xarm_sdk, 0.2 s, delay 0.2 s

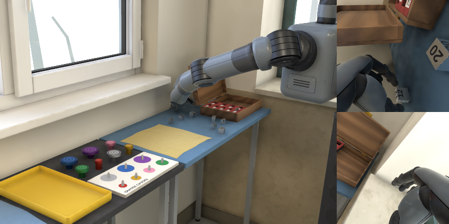R 350 -495 264, 0 0 -100, 100 0 0, 96, tips 17 -13 122, 29 106 123, 6 107 125, -18 107 121. L 740 -40 32, 65 2 -76, -21 97 -16, 20, tips 16 -21 124, 26 -72 125, 6 -44 75, -13 -40 66. Base. Camera -543 1459 618, 63 -71 -30, -74 -67 3
right.set_servo_cartesian([350.0, -495.2, 263.6, -180.0, 0.0, 90.0])
right.set_gripper_position(850)
right.move_thumb(16.8, -12.7, 121.9)
right.move_index(29.1, 106.0, 123.5)
right.move_middle(5.6, 107.0, 124.6)
right.move_ring(-18.0, 106.8, 121.1)
left.set_servo_cartesian([740.3, -39.9, 31.8, -168.5, 38.8, -160.5])
left.set_gripper_position(177)
left.move_thumb(16.4, -21.4, 123.6)
left.move_index(25.8, -71.8, 124.9)
left.move_middle(5.6, -44.0, 74.6)
left.move_ring(-13.1, -40.4, 66.4)
base.move(0.0, 0.0, 0.0)

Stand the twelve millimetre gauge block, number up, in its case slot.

right.set_servo_cartesian([349.9, -495.0, 263.7, -180.0, 0.0, 90.0])
left.set_servo_cartesian([742.6, -43.9, 26.0, -168.4, 39.0, -160.4])
left.set_gripper_position(159)
left.move_thumb(16.5, -23.5, 123.6)
left.move_index(25.7, -69.9, 124.9)
left.move_middle(5.6, -43.7, 74.2)
left.move_ring(-13.3, -40.3, 66.1)
